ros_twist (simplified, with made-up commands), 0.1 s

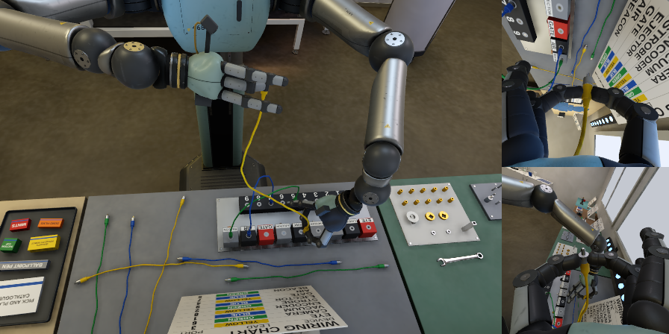R 535 81 671, 4 99 -14, 91 2 42, 6, tips 0 -14 128, 23 79 145, 0 9 131, -23 81 144. L 672 203 268, 2 -50 -87, 99 11 -4, 7, tips 0 15 128, 23 -79 145, 0 -9 131, -23 -81 144. Base. Camera 979 -16 1049, -55 10 -83, 10 99 5

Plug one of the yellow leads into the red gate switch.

right_twist: {linear: {x: -0.061, y: 0.000, z: -0.168}, angular: {x: -0.02, y: -0.23, z: 0.10}}
right_gripper: {position: 0.000}
right_thumb: {thumb_x: 0.000, thumb_y: 0.000, thumb_z: 0.000}
right_index: {index_x: 0.000, index_y: 0.000, index_z: 0.000}
right_middle: {middle_x: 0.000, middle_y: 0.000, middle_z: 0.000}
right_ring: {ring_x: 0.000, ring_y: 0.000, ring_z: 0.000}
left_twist: {linear: {x: -0.010, y: -0.012, z: -0.217}, angular: {x: 0.00, y: 0.00, z: 0.00}}
left_gripper: {position: 0.000}
left_thumb: {thumb_x: 0.000, thumb_y: 0.000, thumb_z: 0.000}
left_index: {index_x: 0.000, index_y: 0.000, index_z: 0.000}
left_middle: {middle_x: 0.000, middle_y: 0.000, middle_z: 0.000}
left_ring: {ring_x: 0.000, ring_y: 0.000, ring_z: 0.000}
cmd_vel: {linear: {x: 0.000, y: 0.000}, angular: {z: 0.00}}
